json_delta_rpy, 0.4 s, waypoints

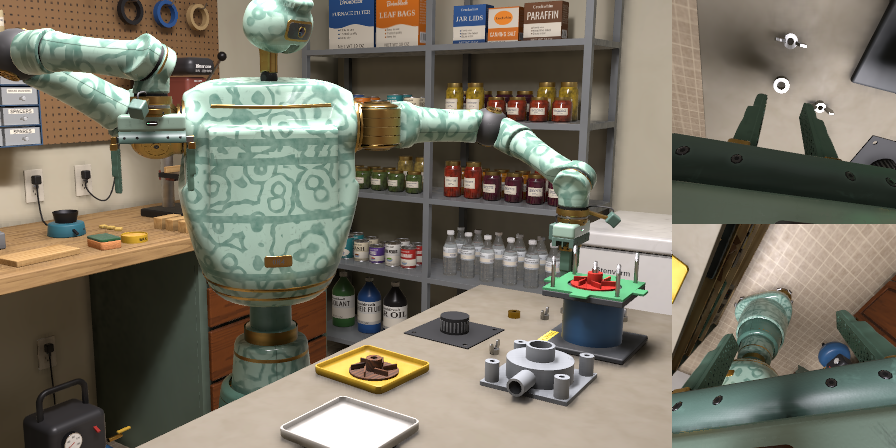R 362 -242 333, 0 0 -100, 0 -100 0, 110. L 227 634 87, -1 -1 -100, 67 -75 0, 38. Base. Camera 1687 -214 493, -96 21 -18, 22 98 0

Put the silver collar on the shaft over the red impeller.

{"right": {"position": {"x": 0.6, "y": -0.2, "z": -0.4}}, "left": {"position": {"x": -3.4, "y": 0.8, "z": -71.1}, "rotation": {"roll": 0.2, "pitch": -0.2, "yaw": 0.0}}, "base": {"forward": -0.2, "left": 0.1, "turn_left": 0.0}}
